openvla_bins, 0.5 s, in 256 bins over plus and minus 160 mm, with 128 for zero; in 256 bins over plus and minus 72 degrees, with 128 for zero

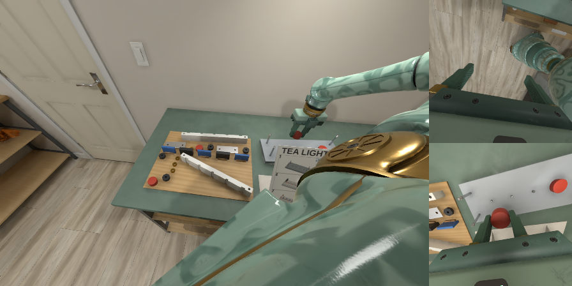R 371 -40 642, -2 66 75, 100 4 -1, 37. L -417 185 197, 0 66 75, 99 9 -9, 110. Base. Head -37 49. Camera 1467, 0 -66 -75

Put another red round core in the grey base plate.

152 166 177 128 128 128 64 128 128 128 128 128 128 255 128 128 128 128 128
